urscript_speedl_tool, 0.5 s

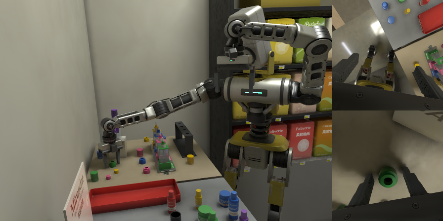R -302 560 1168, 0 100 0, 78 0 63, 57. L 236 159 891, 0 100 0, -86 0 51, 110. Base. Camera 1395, -1 24 97, 100 5 0

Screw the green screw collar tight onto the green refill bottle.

speedl(in_tool([0.000, 0.000, -0.001, 0.00, 0.00, 0.00]), a=5) # right
rq_move(195) # right
speedl(in_tool([0.000, 0.000, 0.000, 0.00, 0.00, 0.00]), a=5) # left
rq_move(0) # left
set_base([0.000, 0.000, 0.000])
